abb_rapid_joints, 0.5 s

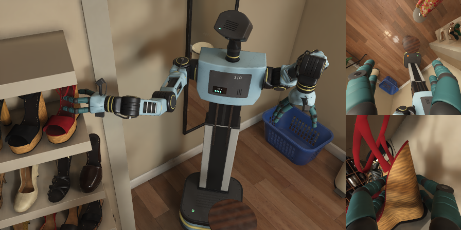R joints 85 7 12 45 87 76 -21, 601 -562 1541, 3 -100 0, -95 -3 -32, 47, tips 19 -32 130, 19 31 131, -19 41 131, -19 -40 131. L joints 143 19 -127 45 -45 115 -71, 506 235 1502, 0 0 -100, 0 -100 0, 112, tips 19 66 131, 19 -66 131, -19 -66 131, -19 66 131. Torso joints 886. Camera 1463 -36 2304, -74 -13 -66, -18 98 1
T_ROB_R: MoveAbsJ [84.6,6.6,12.1,44.8,87.0,75.5,-20.7], vmax, fine, tool0;
T_ROB_R: g_MoveTo 46.9;
T_ROB_R: Set_thumb [18.5,-32.2,130.2];
T_ROB_R: Set_index [18.6,30.9,131.0];
T_ROB_R: Set_middle [-18.6,41.1,131.2];
T_ROB_R: Set_ring [-18.6,-39.6,131.3];
T_ROB_L: MoveAbsJ [143.4,19.4,-127.3,45.3,-44.7,115.1,-70.6], vmax, fine, tool0;
T_ROB_L: g_MoveTo 111.7;
T_ROB_L: Set_thumb [18.6,66.1,131.0];
T_ROB_L: Set_index [18.6,-66.1,131.0];
T_ROB_L: Set_middle [-18.6,-66.1,131.0];
T_ROB_L: Set_ring [-18.6,66.1,131.0];
Set_torso [885.9];

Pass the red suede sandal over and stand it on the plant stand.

T_ROB_R: MoveAbsJ [81.0,1.1,11.2,53.0,86.3,78.2,-24.4], vmax, fine, tool0;
T_ROB_R: g_MoveTo 32.1;
T_ROB_R: Set_thumb [18.6,-4.5,121.3];
T_ROB_R: Set_index [18.6,-5.6,115.9];
T_ROB_R: Set_middle [-18.6,-4.1,116.5];
T_ROB_R: Set_ring [-18.6,3.8,117.5];
T_ROB_L: MoveAbsJ [147.0,27.5,-125.9,63.0,-44.8,103.4,-65.0], vmax, fine, tool0;
T_ROB_L: g_MoveTo 84.6;
T_ROB_L: Set_thumb [18.6,54.7,133.8];
T_ROB_L: Set_index [18.6,-49.8,134.8];
T_ROB_L: Set_middle [-18.6,-49.8,134.8];
T_ROB_L: Set_ring [-18.6,49.8,134.9];
